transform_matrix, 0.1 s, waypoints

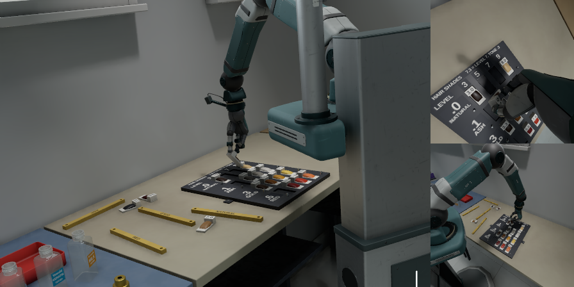R 551 138 104, -42 48 -77, 41 -66 -63, 8, tips 15 30 124, 16 61 125, 7 45 65. Base. Camera -978 708 582, 92 -31 -26, -34 -93 -11
matrix: 0.810 0.408 -0.421 0.551 0.580 -0.662 0.475 0.138 -0.084 -0.629 -0.773 0.104; gripper: 0.008; thumb: 0.015 0.030 0.124; index: 0.016 0.061 0.125; middle: 0.007 0.045 0.065
base: 0.000 0.000 0.000

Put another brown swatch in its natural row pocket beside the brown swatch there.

matrix: 0.911 -0.071 -0.407 0.488 0.165 -0.840 0.517 0.139 -0.379 -0.538 -0.753 0.103; gripper: 0.000; thumb: 0.016 0.035 0.123; index: 0.017 0.055 0.124
base: 0.001 0.000 0.000
